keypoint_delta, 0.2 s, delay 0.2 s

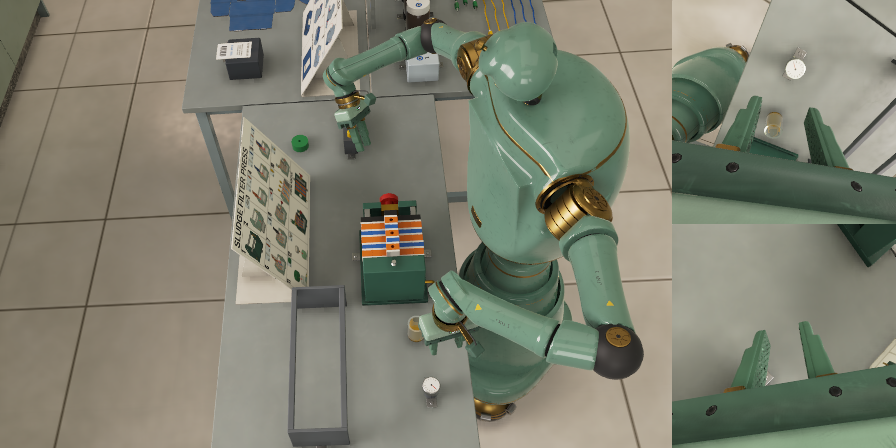R -32 1479 1323, 26 84 -48, -46 -33 -82, 32. L 132 1345 631, 0 100 -1, -96 -1 -27, 46. Base. Camera 1584, -6 81 58, 100 7 0

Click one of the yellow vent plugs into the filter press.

R489484505456523565517530552 L500500500 B500500500
